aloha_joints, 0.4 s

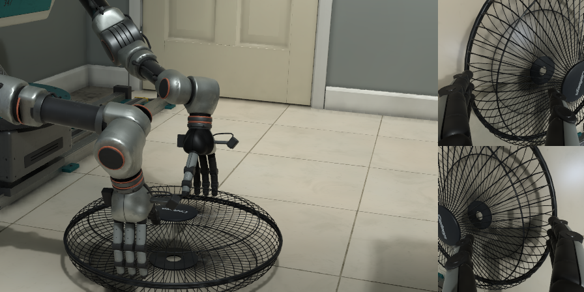R joints 38 32 -28 56 61 -80 87, 634 -438 109, 7 34 -94, 5 -94 -33, 126, tips 0 -76 145, 23 72 147, 0 72 147, -23 72 147. L joints 45 -16 -52 42 37 -67 131, 635 -112 109, 8 -32 -94, -4 -95 31, 126, tips 0 76 145, 23 -73 147, 0 -73 147, -23 -74 147. Torso joints 124. Camera 1110 -1601 689, -26 92 -29, 96 28 4
[0.787, -0.273, -0.903, 0.729, 0.639, -1.172, 2.288, 1.00, 0.000, 0.076, 0.145, 0.023, -0.073, 0.147, 0.000, -0.073, 0.147, -0.023, -0.074, 0.147, 0.660, 0.560, -0.494, 0.978, 1.069, -1.403, 1.520, 1.00, 0.000, -0.076, 0.145, 0.023, 0.072, 0.147, 0.000, 0.072, 0.147, -0.023, 0.072, 0.147, 0.124]

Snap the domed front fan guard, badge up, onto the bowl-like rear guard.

[0.778, -0.273, -0.877, 0.762, 0.679, -1.150, 2.254, 0.93, 0.000, 0.076, 0.145, 0.023, -0.050, 0.153, 0.000, -0.046, 0.154, -0.023, -0.041, 0.153, 0.658, 0.552, -0.467, 0.984, 1.131, -1.424, 1.485, 0.93, 0.000, -0.075, 0.145, 0.023, 0.052, 0.152, 0.000, 0.049, 0.152, -0.023, 0.045, 0.153, 0.124]
